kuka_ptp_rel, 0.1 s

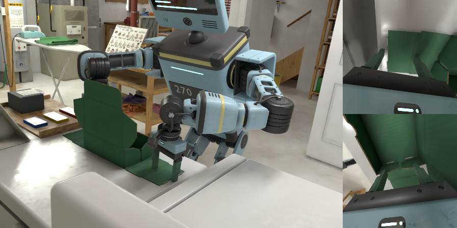R joints 114 24 -79 89 86 -98 -25, 543 -95 77, 1 1 -100, 100 -1 1, 71. L joints 109 44 -83 94 87 -89 45, 540 229 15, -2 -7 -100, -9 -99 7, 80. Torso joints 385. Base. Camera 1234 807 517, -73 -60 -33, -65 76 7

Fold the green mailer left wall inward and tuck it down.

R: GRIP(71.8)
L: PTP_REL {A1 0.39, A2 0.22, A3 -0.46, A4 0.60, A5 0.23, A6 0.21, A7 0.67}
L: GRIP(57.7)
